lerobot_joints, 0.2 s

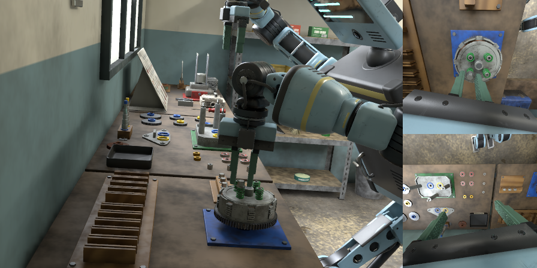R joints 169 49 -97 93 -59 114 -131, 458 -295 362, 0 0 -100, 0 100 0, 110. L joints 124 36 -78 85 89 -101 114, 592 215 123, 1 -1 -100, -91 42 -2, 24. Torso joints 289. Base. Camera 946 1064 434, -28 -93 -24, -96 27 8
{"right_j1.pos": 168.6, "right_j2.pos": 49.0, "right_j3.pos": -96.9, "right_j4.pos": 92.6, "right_j5.pos": -58.5, "right_j6.pos": 114.4, "right_j7.pos": -131.2, "right_grip.pos": 100, "left_j1.pos": 124.0, "left_j2.pos": 36.1, "left_j3.pos": -77.7, "left_j4.pos": 85.2, "left_j5.pos": 88.6, "left_j6.pos": -100.9, "left_j7.pos": 114.1, "left_grip.pos": 22, "t1.pos": 289.0, "forward.pos": 0.0, "left.pos": 0.0, "turn_left.pos": 0.0}

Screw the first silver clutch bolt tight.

{"right_j1.pos": 168.6, "right_j2.pos": 49.0, "right_j3.pos": -96.9, "right_j4.pos": 92.5, "right_j5.pos": -58.5, "right_j6.pos": 114.5, "right_j7.pos": -131.2, "right_grip.pos": 100, "left_j1.pos": 124.0, "left_j2.pos": 36.1, "left_j3.pos": -77.6, "left_j4.pos": 85.2, "left_j5.pos": 88.5, "left_j6.pos": -101.0, "left_j7.pos": 140.6, "left_grip.pos": 0, "t1.pos": 288.3, "forward.pos": 0.0, "left.pos": 0.0, "turn_left.pos": 0.0}
